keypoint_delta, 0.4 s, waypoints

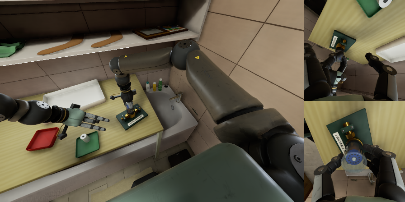R -150 541 434, 0 100 0, -41 0 91, 50, tips 0 -35 145, 23 29 147, 0 33 147, -23 29 146. L -318 462 289, 21 87 45, -92 1 40, 56, tips 0 38 145, 23 -101 130, 0 -35 146, -23 -101 130. Base. Camera 664, 0 75 67, 100 0 0

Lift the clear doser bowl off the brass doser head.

R499500501506500522493501476t500515496i500497499m500494498r500497499 L500500500495501502504500499i500498499m500499500r500498499 B500500500
